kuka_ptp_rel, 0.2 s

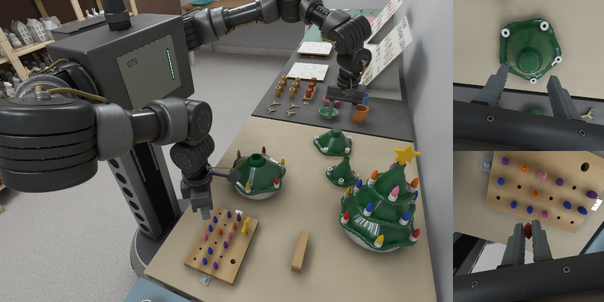R joints 107 29 -116 126 -67 2 -34, 424 -203 916, 0 0 -100, 63 -78 0, 11. L joints 107 27 -126 69 -69 24 -137, 632 339 947, 0 0 -100, -100 -2 0, 56. Torso joints 718. Base. Camera 723 -514 1460, -44 64 -63, 86 51 -8

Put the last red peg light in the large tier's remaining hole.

R: PTP_REL {A1 -0.03, A2 -7.20, A3 2.85, A4 -0.24, A5 -0.25, A6 1.27, A7 7.41}
R: GRIP(8.6)
L: PTP_REL {A1 -0.05, A2 0.08, A3 -0.02, A4 -0.04, A5 0.07, A6 0.01, A7 -0.09}
